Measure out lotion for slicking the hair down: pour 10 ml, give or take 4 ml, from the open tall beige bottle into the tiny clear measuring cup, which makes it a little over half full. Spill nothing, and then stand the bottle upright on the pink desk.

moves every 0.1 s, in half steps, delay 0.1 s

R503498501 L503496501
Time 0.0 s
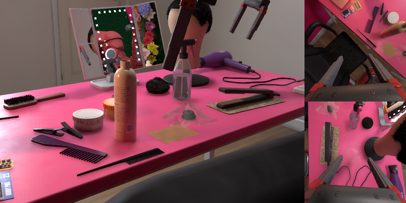C516 R577532575458590491452486587080e643492559 L505522398473596506509497600080e568475397

hold
L498494508502502503500
L488490519504506507500
L474484534505512513500
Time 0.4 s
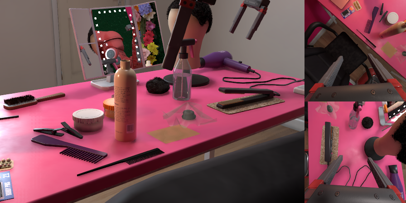C516 R577532575458590491452486587080e643492560 L504522399473596506509496599080e568475397

L463478550508516516500e482520525
L453472565509520523500e478528534
L449468577512524528500e477536539
L446466588515526533500e477542544
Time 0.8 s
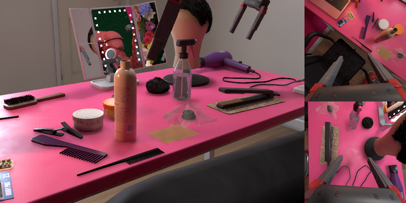C516 R577532575458590491452486587080e643492560 L497518409463592514520493598080e565478402

L444466594516526535500e477548551
L446464600518526538500e476554557
L450472600520524537500e475562564
L456476598521524539500e479572571
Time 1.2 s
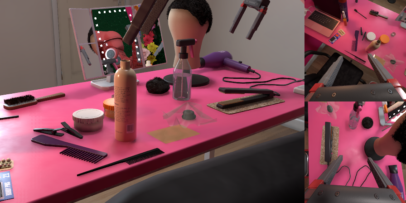C516 R577532575458590491452486587080e643492559 L489514422451583527534490594080e563484407

L464488592518520538500e483576580
L473502584516516535500e490582588
L482516576512512532500
L492534568510508529500
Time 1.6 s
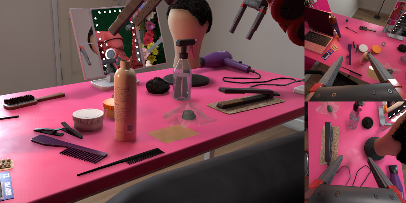C516 R577532575458590491452486587080e643492559 L483512438438567542547489588080e560498423

L502552557507504524500
L513566548502500520500
L525578541498498513500
L535584535496498509500
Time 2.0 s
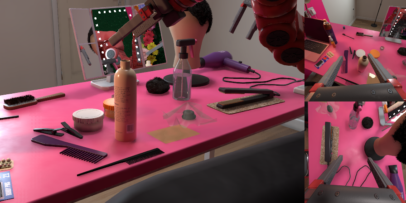C516 R577532575458590491452486587080e643492559 L483522446431557544550493587080e563511438

L541586529493498504500e541566580
L544582523492498502500e540554571
L546576519490498499500
L545566513492498498500
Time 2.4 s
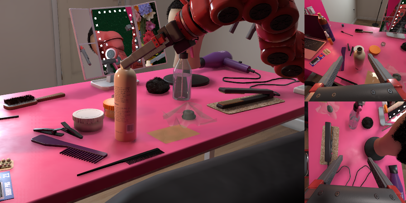C516 R577532575458590491452486587080e643492559 L490535450429557541549497587080e569521449

L538554510492498498500
L529538506
L520524502
L511510503497500499500e505502513
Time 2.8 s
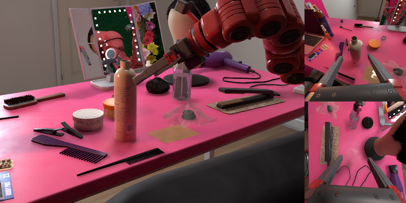C516 R577532575458590491452486587080e643492559 L495543451429559539548500588080e574526454

L505502501
hold
hold
hold
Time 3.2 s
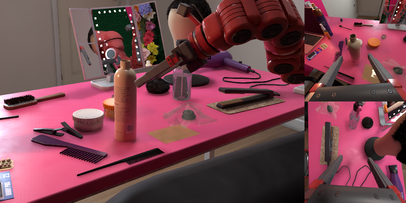C516 R577532575458590491452486587080e643492559 L495543451429559538548500588080e574526455

hold
hold
L503494498
hold
hold
R503498498 L504496500
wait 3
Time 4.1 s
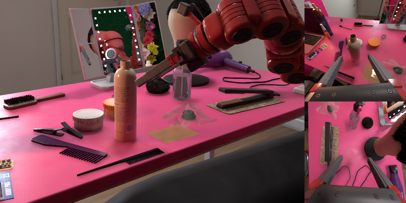C516 R577532575458590491452486587080e643492559 L496543451429559538548500588080e574526455

L486506508
L468518517
L448532526
L437540531
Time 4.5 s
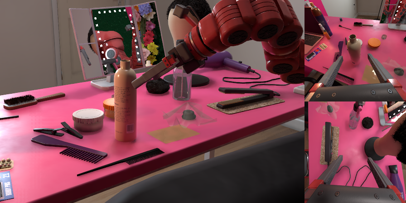C516 R577532575458590491452486587080e643492559 L491546453430560539548500588080e573527455

L434544535
L434542535
L444538531
L457532526501500502460
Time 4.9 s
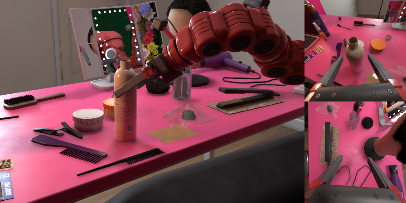C516 R577532575458590491452486587080e643492559 L480553459430560539548500588080e569529454

L476520514501498502460
L490508506501498502460
L499500503501498502460
L501500502500500500490
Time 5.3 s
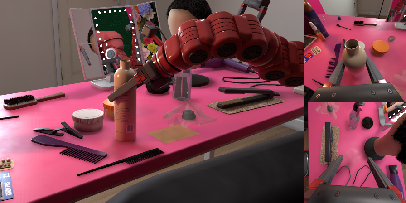C516 R577532575458590491452486587080e643492559 L477556461430560538548500588053e568530454

L501500502500500500490
L501500502500500500490
hold
hold
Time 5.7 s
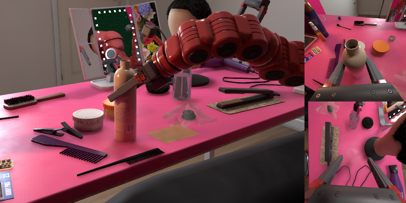C516 R577532575458590491452486587080e643492559 L477556461429560538548500588053e569530454

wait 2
L503482505
L505464513500504500500
L508446525494510501500
L510438536486518499500
L508440549477524500500
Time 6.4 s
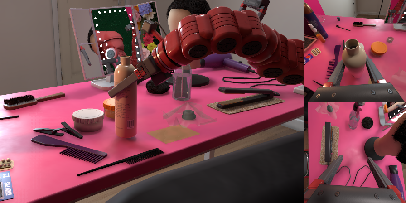C516 R577532575458590491452486587080e643492559 L478551463431561539550501586053e567526456

L504446558469528500500
L502460566466528502500
L500466570463530504500
L498474571464530505500
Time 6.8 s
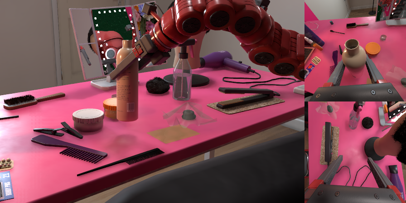C516 R577532575458590491452486587080e643492559 L478544472437567538562515577053e563519460

L498482571464530505500
L493488570463530508500
L490492569464530510500
L487496568464530510500
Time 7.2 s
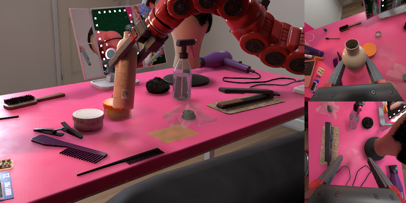C516 R577532575458590491452486587080e643492559 L477542484441573534573531561053e560515467

L485498568465530512500
L479502566464530514500
L475506564465530516500
L473510563466530518500
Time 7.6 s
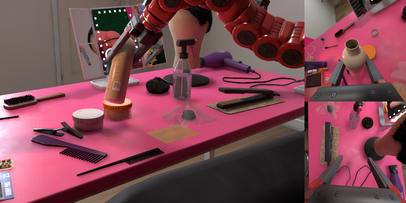C516 R577532575458590491452486587080e643492559 L473543495441576529579546540053e558513472

L470512562466530518500
L467516562467530520500
L464522561468530521500
L461526559468530524500e479494515
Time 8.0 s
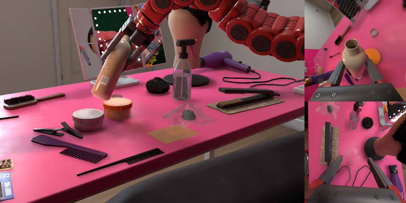C516 R577532575458590491452486587080e643492559 L468546505439575524579559517053e555511475

L459530557469528526500e477490512
L460540554469528526500e477492512
L461546551472528526500
L460556550472528526500
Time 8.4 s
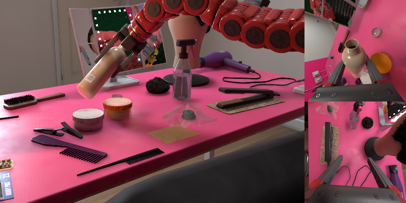C516 R577532575458590491452486587080e643492559 L461552514433571521571570493053e551510477

L461566547473526528500
L465572539474522527500
L473576533478518525500
L481566523485510521500
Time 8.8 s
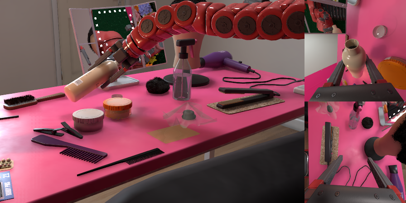C516 R577532575458590491452486587080e643492559 L454564522426564521558577473053e547512482

L489552513489506516500
L499532505
L503514501497500507500
hold
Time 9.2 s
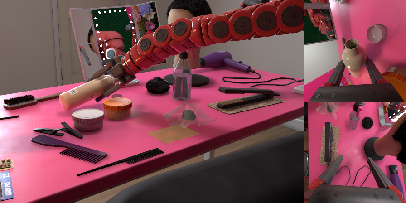C516 R577532575458590491452486587080e643492559 L451572524422559521551579466053e547516488

hold
hold
L503494498498500501500
hold
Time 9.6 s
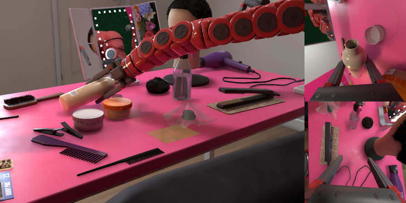C516 R577532575458590491452486587080e643492559 L451573524421558520550579466053e547517488

hold
L507494496
L507494500
L506494499498500504500
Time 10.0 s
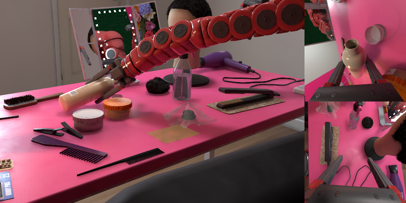C516 R577532575458590491452486587080e643492559 L451573524421559520550579466053e547516489

L506492494496500505500
L508492493495500508500
L506490494493500509500
L502488496493500511500
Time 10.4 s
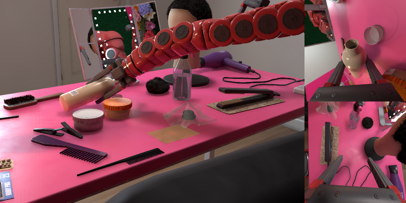C516 R577532575458590491452486587080e643492559 L451573524420558519549579464053e549520488

L504492500492500510500
L504494500493500509500
hold
L503492498
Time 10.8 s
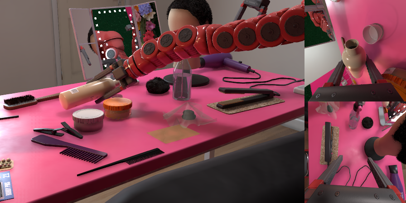C516 R577532575458590491452486587080e643492559 L451573524418555517545580461053e551523490

hold
hold
hold
hold
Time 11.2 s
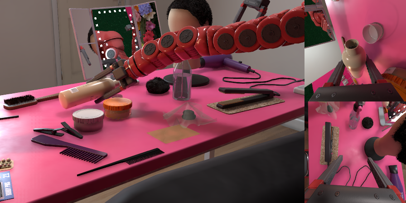C516 R577532575458590491452486587080e643492559 L451573523418554517545580461053e551523490

hold
L506492499
hold
L506492499
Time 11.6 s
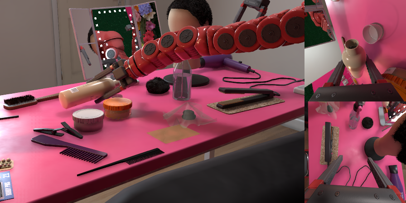C516 R577532575458590491452486587080e643492559 L451572524418554517545580461053e551523490

hold
hold
hold
hold
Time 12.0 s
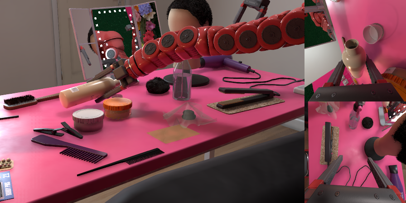C516 R577532575458590491452486587080e643492559 L451572524417554517545580461053e552523490

hold
L503492498498500504500
L503492498497500507500
L503490498493500509500
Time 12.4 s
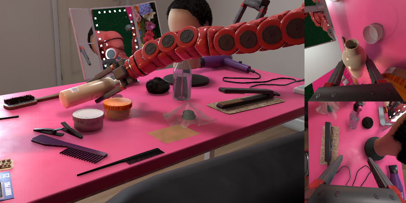C516 R577532575458590491452486587080e643492559 L451572524417554517544580460053e552524490

L504490500493500509500
L504488500492500510500
L505488497493498509500
L505490497495500508500
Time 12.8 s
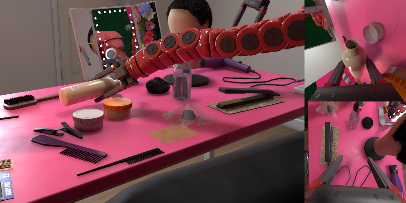C516 R577532575458590491452486587080e643492559 L451571524415551515541581458053e554526491

hold
hold
hold
hold
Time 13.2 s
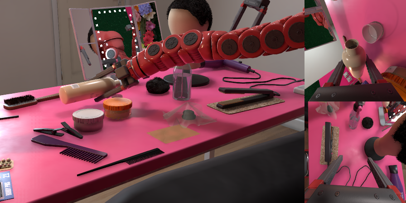C516 R577532575458590491452486587080e643492559 L451571524414549514539581457053e554527492

hold
hold
hold
hold
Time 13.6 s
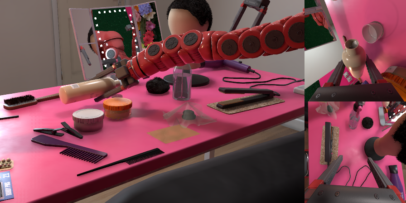C516 R577532575458590491452486587080e643492559 L451571524414549514539581457053e554527492

hold
hold
hold
hold
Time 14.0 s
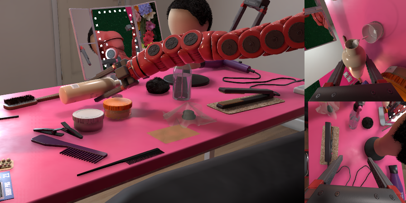C516 R577532575458590491452486587080e643492559 L451571524414549514539581457053e554527492

hold
hold
hold
hold
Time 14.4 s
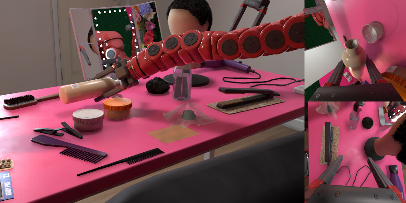C516 R577532575458590491452486587080e643492559 L451571523414549514539581457053e554527492

hold
hold
hold
hold
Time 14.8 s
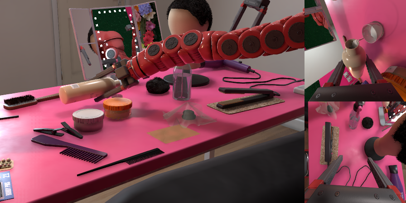C516 R577532575458590491452486587080e643492559 L451571523414549514539581457053e554527492

hold
hold
hold
hold
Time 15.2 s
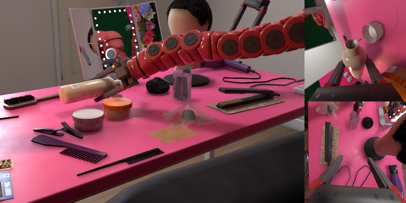C516 R577532575458590491452486587080e643492559 L451571523414549514539581457053e554527492

hold
hold
hold
hold
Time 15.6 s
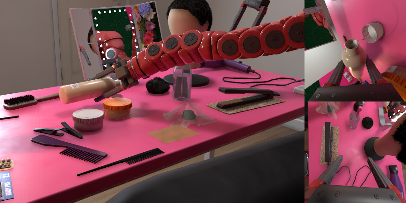C516 R577532575458590491452486587080e643492559 L451571523414549514539581457053e554527492

hold
hold
hold
hold
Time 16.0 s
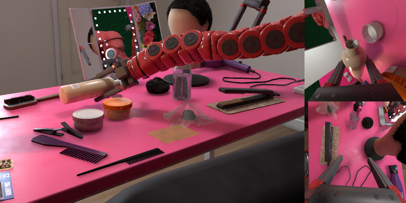C516 R577532575458590491452486587080e643492559 L451571524414549514539581457053e554527492

hold
hold
hold
hold
